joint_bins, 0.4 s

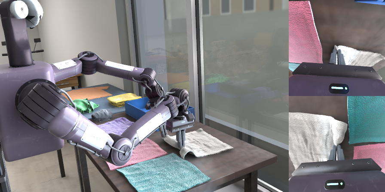R joints 41 -13 -14 66 0 -109 -71, 611 -42 31, 0 0 -100, -100 0 0, 4. L joints 98 23 -117 65 -55 31 50, 613 101 31, 0 -34 -94, 100 0 0, 4. Torso joints 650. Base. Camera -3 -1002 544, 42 87 -25, 89 -45 -8

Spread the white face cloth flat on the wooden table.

133 123 125 113 129 137 132 0 126 132 125 125 129 130 121 4 128 128 128 128
